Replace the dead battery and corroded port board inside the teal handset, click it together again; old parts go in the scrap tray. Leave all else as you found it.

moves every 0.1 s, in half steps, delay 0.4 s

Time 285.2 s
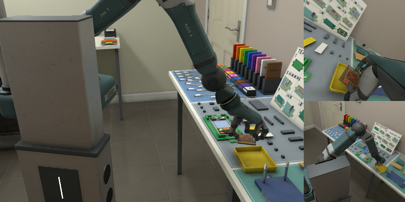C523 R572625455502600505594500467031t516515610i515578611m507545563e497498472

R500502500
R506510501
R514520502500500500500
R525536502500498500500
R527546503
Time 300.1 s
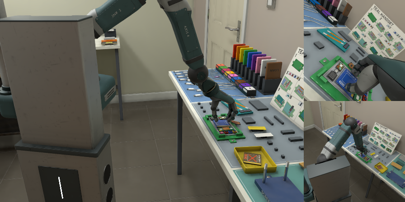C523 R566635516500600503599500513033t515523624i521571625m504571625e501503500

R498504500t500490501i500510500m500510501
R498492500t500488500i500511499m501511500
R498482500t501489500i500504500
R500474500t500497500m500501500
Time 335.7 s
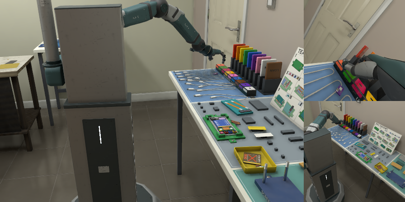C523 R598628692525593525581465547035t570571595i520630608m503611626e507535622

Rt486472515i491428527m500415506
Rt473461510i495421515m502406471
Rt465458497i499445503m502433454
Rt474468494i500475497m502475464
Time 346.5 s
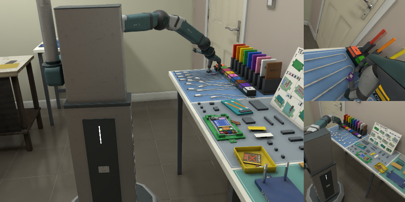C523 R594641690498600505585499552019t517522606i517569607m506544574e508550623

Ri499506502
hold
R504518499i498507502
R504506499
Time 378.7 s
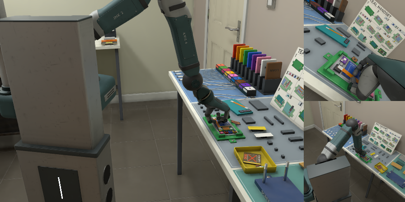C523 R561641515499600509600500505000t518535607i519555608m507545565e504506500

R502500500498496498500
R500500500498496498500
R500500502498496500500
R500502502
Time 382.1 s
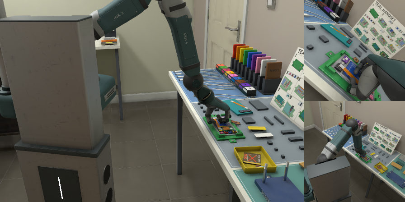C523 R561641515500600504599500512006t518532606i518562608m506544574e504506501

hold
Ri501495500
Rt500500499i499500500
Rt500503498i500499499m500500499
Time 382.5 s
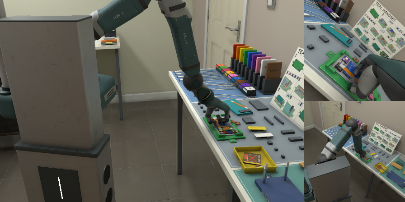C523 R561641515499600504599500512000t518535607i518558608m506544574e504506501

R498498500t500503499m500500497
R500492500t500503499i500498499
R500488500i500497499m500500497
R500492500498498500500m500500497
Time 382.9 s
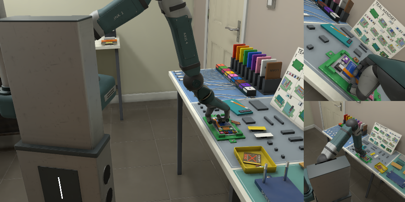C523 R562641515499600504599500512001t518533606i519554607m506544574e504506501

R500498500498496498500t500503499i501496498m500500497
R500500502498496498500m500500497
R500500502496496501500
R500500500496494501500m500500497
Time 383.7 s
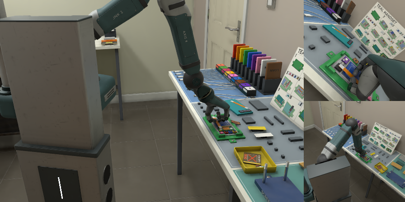C523 R561640515499600502599500515000t518535606i519555608m506544567e503505501

R500502500
R500504500
R500506500
hold
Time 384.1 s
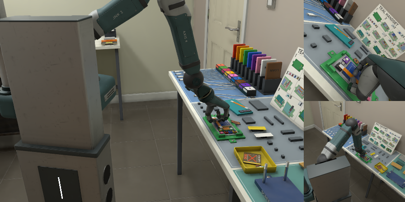C523 R561640515500600499598500519000t518535606i519555608m506544565e503505501

hold
hold
Rt500501499i500498499
Rt500499500i500499500
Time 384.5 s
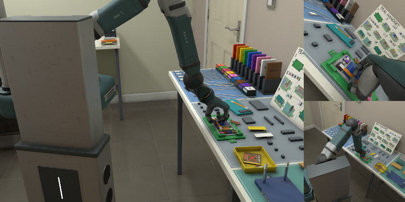C523 R562641515500600499598500520000t518535606i519555608m506544565e503506501

Rt500498500i500502500
Rt500495502i500505500
Rt500496500
Rt500499500i499505500m500500504
Rm500500506
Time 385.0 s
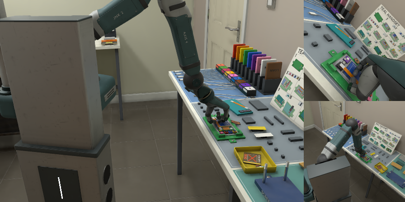C523 R562641515500600499598500520000t518534606i519554608m506544565e503506501

Rt500502500i499502500m500500506
R500498500m500500505
R500492500m500500502
R500490500m500500502
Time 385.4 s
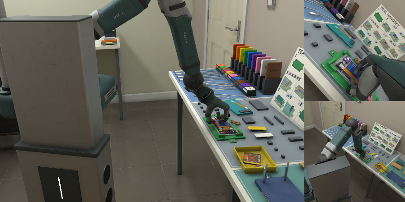C523 R561641515500600499598500520006t518530607i519560608m506544567e503506501

Rm500500502
hold
hold
R494498499503504504500
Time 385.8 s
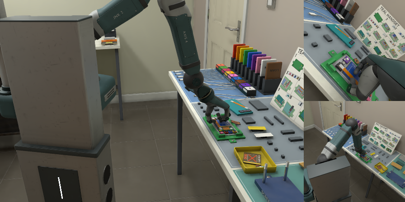C523 R562640515500600499598500520006t518532607i518562608m506543573e503505501

R489498498503506506500
R485498496505510507500
R483498497508514509500
R486504498507512507500
R489514498505508505500
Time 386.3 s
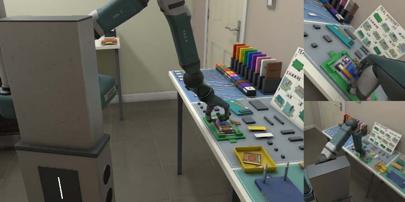C523 R561640515500600499598501519005t518532607i518562608m506543574e503505501

R494520499
R498520500
R498512500i500501501
R496500501
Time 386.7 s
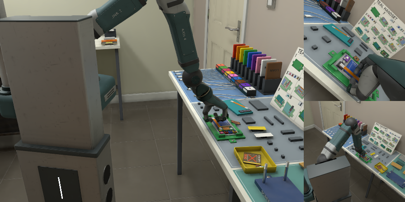C523 R558639515495600504599505511005t518532607i518562608m506543574e502503500

R496488499i499502503
R496478501i499501503
R500474500i500500501
R500480500
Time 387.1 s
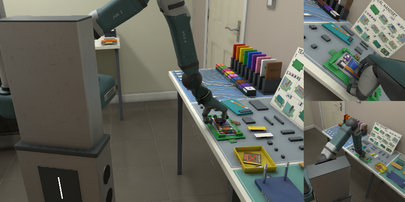C523 R558641515494600505599505509005t518532607i518561605m506543574e503505500

R500490500i500499499
R500496500
hold
hold
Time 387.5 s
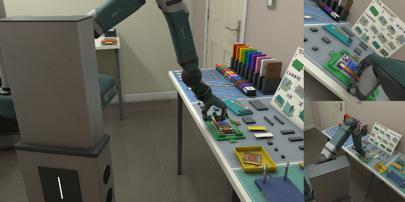C523 R557638515494600505599506509006t518532607i518562609m506543574e501502500

R502488502t500498500i500502500
R507478507
R521480525500496500500
R534490543500492500500
R551498558500488498500
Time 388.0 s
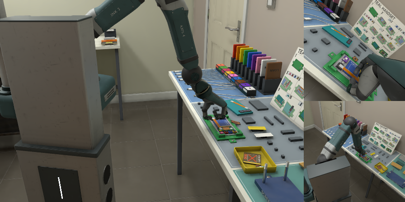C523 R557636515493600505599506509005t518532607i518562608m506543574e500501500

R559500569499486496500
R562500575499488496500
R560500577501488496500
R562500575501488496500
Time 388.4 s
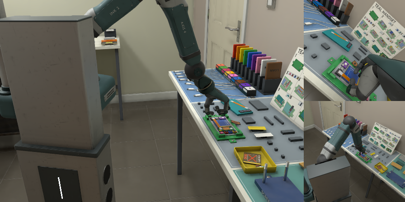C523 R561633519493600505599506512008t518530607i518564608m506543574e499500502

R562500575501490496500
R562500575502490498500
R562500575500490498500
R560498575501490496500
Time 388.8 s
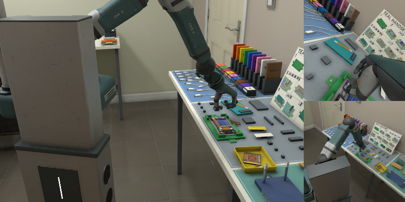C523 R573633534495600504598504521008t518530607i518564608m506543574e502506508

R557500571501492496500
R549504562501492496500
R539512548
R523518528
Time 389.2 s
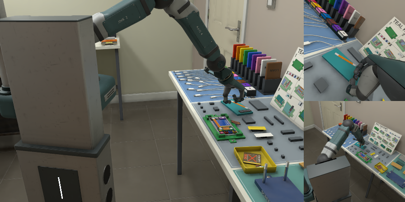C523 R586633549496600503596503529008t518530607i518564608m506543574e506515515

R508522511
R500516502
hold
R500500500
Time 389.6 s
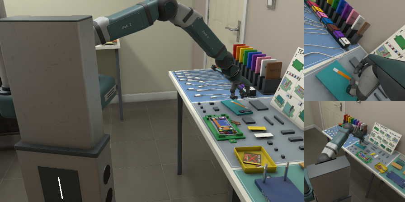C523 R597634562498600504594501534008t518530607i518564608m506543574e509526520

hold
R500502500
R500512498
R498522498
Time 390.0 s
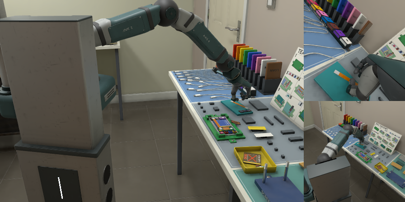C523 R598637563498600504594500534008t518530607i518564608m506543574e509530521

R498526498
R498522500
R500514500
R500506500
hold
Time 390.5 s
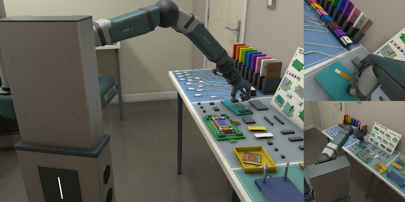C523 R598640563498600504594500534008t518530607i518564608m506543574e510532521

Rt500505500i500495500
hold
hold
Ri501495500
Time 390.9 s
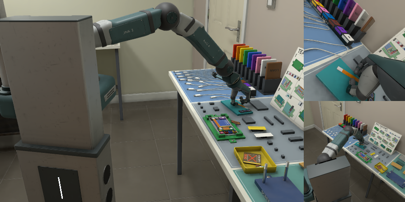C523 R598642563498600504594500534008t518530607i518563608m506543574e510534521

Rt500501500i501495500
Rt500501500
Rt500502500i500495500
Rt500500499i500499499m500500499
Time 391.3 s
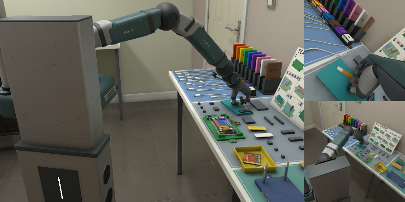C523 R598642563498600504594500534002t518534607i518559608m506543574e510534521

Rt500502498i500497498m500500497
hold
Rt500504498i501496498m500500497
R500490500m500500497
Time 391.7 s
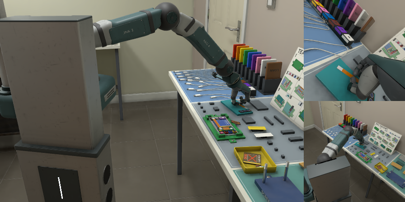C523 R598642563498600504594500534000t518535607i519556608m506543574e510534521

R500480500
R500472500m500500497
R498476500
R500484500m500500497
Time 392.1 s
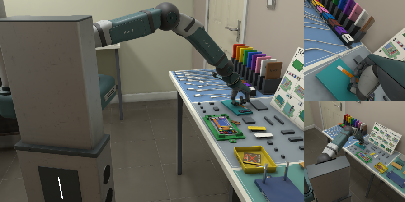C523 R598643563498600504594500534000t518535606i519556607m506543571e510534521

hold
hold
Rm500501498
R500498500
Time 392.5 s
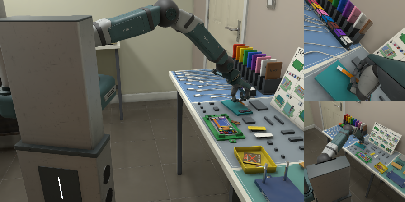C523 R598638563498600504594500534000t518535606i519555608m506543568e510530521

R500488500
R497478494t500503499i500497499
R486478476500502500500
R474486454500506500500m500500501
R464492435502510500500
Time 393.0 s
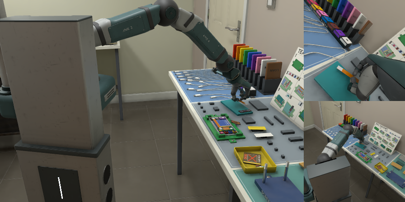C523 R598637563498600504594500534000t518535606i519555608m506544565e509530521

R458496422502512502500
R455500416502514502500
R455500415502514502500
R455500415502516502500
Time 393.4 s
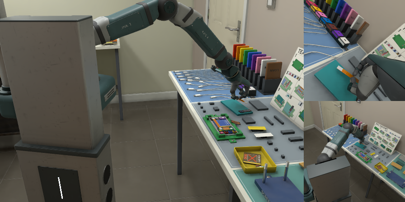C523 R595634558499600504595500532000t518535607i519555608m507544565e508523518

R455500415502516502500
R453500415502516502500
R455502416500516502500
R460506422500514502500
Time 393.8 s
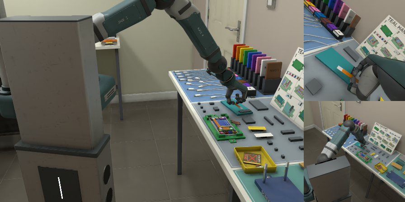C523 R586633542499600506597500523000t518535607i519555608m507544565e506513511

R466514435500512500500
R479526461500508500500
R493534483
R499532496
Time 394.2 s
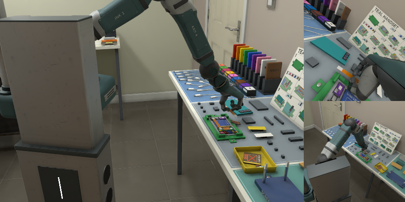C523 R577633525499600508599500511000t518535607i519555608m507544565e503506504

R500522498
R500510498
hold
hold
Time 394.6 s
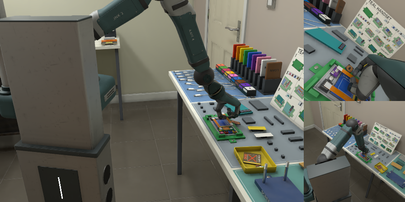C523 R572638516500600509600500505000t518535607i519555608m507544565e504507500

hold
Rt500502499i500498499
Rt499500500i500499500
Rt500498500i500502500
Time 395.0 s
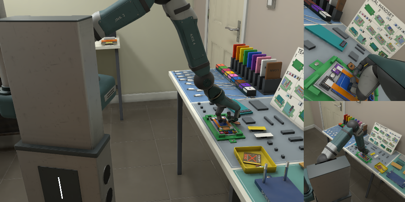C523 R572641516500600508600500505000t518535607i519555608m507544565e506509500

Rt500495502i499505500
Rt500496500i499507500m500500501
Rt500499500i499505500m500498503
Rt500501499m500500506
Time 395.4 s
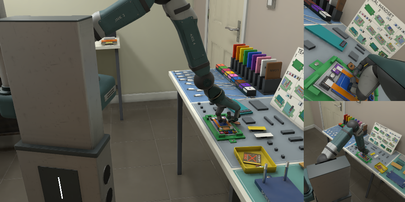C523 R572641516500600508600500505000t518535607i519555608m507544565e506509500

Rm500500506
R500498500m500500505
R500492500m500500502
R500490500m500500502
